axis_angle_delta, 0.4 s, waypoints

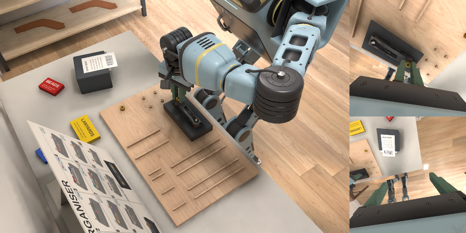R 438 -249 339, 0 0 -100, 0 -100 0, 110. L 417 128 74, 0 0 -100, 35 -94 0, 15. Base. Camera 800 732 860, -33 -54 -78, -84 55 -3

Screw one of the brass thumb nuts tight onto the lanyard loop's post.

right position: 0.0 0.0 0.0
left position: 0.0 0.0 -0.1; rotation: 0.00 0.00 -1.00 36.4; gripper: 0.0
base: 0.0 0.0 0.0
